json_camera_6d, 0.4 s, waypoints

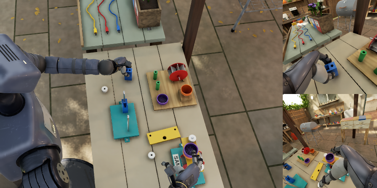R 138 235 1148, -27 -29 92, 94 -27 19, 96, tips 15 -12 123, 21 106 124, 4 106 125, -13 107 122, -28 104 102. L -69 -113 1638, 37 50 78, -7 85 -52, 21, tips 15 -29 124, 24 -65 125, 7 -65 125, -10 -41 57, -21 -41 51. Base. Camera 1403, 2 -52 -86
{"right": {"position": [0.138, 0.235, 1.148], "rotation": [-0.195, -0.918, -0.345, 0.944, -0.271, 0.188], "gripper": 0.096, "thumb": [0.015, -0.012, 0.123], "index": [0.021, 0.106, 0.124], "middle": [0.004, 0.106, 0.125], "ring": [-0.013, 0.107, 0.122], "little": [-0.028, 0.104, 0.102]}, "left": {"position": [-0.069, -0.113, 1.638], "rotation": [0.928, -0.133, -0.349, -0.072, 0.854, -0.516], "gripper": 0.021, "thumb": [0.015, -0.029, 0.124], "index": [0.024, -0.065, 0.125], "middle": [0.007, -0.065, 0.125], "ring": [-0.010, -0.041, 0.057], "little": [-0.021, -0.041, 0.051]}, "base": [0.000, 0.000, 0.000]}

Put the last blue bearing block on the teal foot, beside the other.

{"right": {"position": [0.138, 0.235, 1.148], "rotation": [-0.195, -0.918, -0.345, 0.944, -0.272, 0.187], "gripper": 0.096, "thumb": [0.015, -0.012, 0.123], "index": [0.021, 0.106, 0.124], "middle": [0.004, 0.106, 0.125], "ring": [-0.013, 0.107, 0.122], "little": [-0.028, 0.104, 0.102]}, "left": {"position": [-0.062, -0.125, 1.619], "rotation": [0.925, -0.105, -0.365, -0.106, 0.851, -0.515], "gripper": 0.006, "thumb": [0.016, -0.048, 0.118], "index": [0.023, -0.056, 0.122], "middle": [0.006, -0.055, 0.121], "ring": [-0.010, -0.044, 0.055], "little": [-0.021, -0.041, 0.051]}, "base": [0.000, 0.000, 0.000]}
